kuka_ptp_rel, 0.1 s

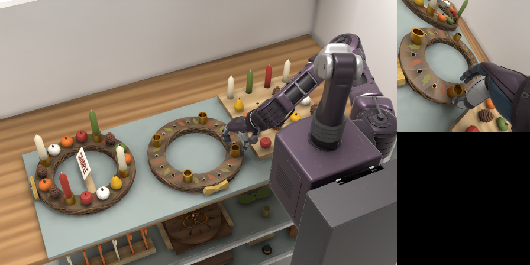R joints 91 28 -116 131 -146 66 -90, 395 17 950, 0 0 -100, 86 50 0, 42, tips 13 12 104, 20 67 106, 6 67 105, -9 34 56, -18 33 50. Torso joints 719. Base. Camera -514 516 2074, 64 -27 -72, -40 -92 -1

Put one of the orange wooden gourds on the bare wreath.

PTP_REL {A1 0.96, A2 2.43, A3 -0.35, A4 1.38, A5 0.29, A6 -0.78, A7 -1.01}
